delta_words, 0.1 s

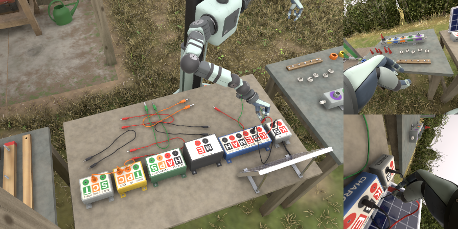R 465 1110 770, 14 72 -67, 99 -4 16, 0, tips 14 29 104, 14 47 106, 6 38 52, -9 36 47. L 747 987 1446, -31 84 -44, -82 0 57, 14, tips 13 -20 104, 13 -58 105, 6 -37 62, -9 -34 55. Base. Camera 1238, 0 81 58, 100 0 0

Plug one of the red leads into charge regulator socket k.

R right 4 down 20 near 14 tipnear 1 close 1t503523490i504477489m500500500r500499501 L right 0 tipaway 0 close 1t500500500i500500500m499500500r500500500
